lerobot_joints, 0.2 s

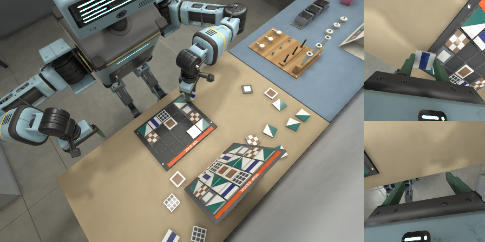R joints 138 86 -88 135 -78 101 -130, 349 -371 89, 0 0 -100, -1 -100 0, 105. L joints 130 31 -87 116 97 -93 109, 436 98 63, 1 1 -100, 40 -91 -1, 47. Torso joints 305. Base. Camera 800 -210 774, -36 24 -90, 65 75 -7
{"right_j1.pos": 137.9, "right_j2.pos": 86.0, "right_j3.pos": -87.9, "right_j4.pos": 134.6, "right_j5.pos": -77.7, "right_j6.pos": 100.7, "right_j7.pos": -129.6, "right_grip.pos": 95, "left_j1.pos": 129.7, "left_j2.pos": 31.2, "left_j3.pos": -87.4, "left_j4.pos": 116.2, "left_j5.pos": 96.6, "left_j6.pos": -93.5, "left_j7.pos": 109.1, "left_grip.pos": 43, "t1.pos": 305.1, "forward.pos": 0.0, "left.pos": 0.0, "turn_left.pos": 0.0}

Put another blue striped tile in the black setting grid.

{"right_j1.pos": 138.3, "right_j2.pos": 86.0, "right_j3.pos": -87.6, "right_j4.pos": 134.5, "right_j5.pos": -77.2, "right_j6.pos": 101.1, "right_j7.pos": -129.6, "right_grip.pos": 95, "left_j1.pos": 129.6, "left_j2.pos": 22.0, "left_j3.pos": -87.5, "left_j4.pos": 112.7, "left_j5.pos": 96.2, "left_j6.pos": -92.5, "left_j7.pos": 102.1, "left_grip.pos": 37, "t1.pos": 302.2, "forward.pos": 0.0, "left.pos": 0.0, "turn_left.pos": 0.0}
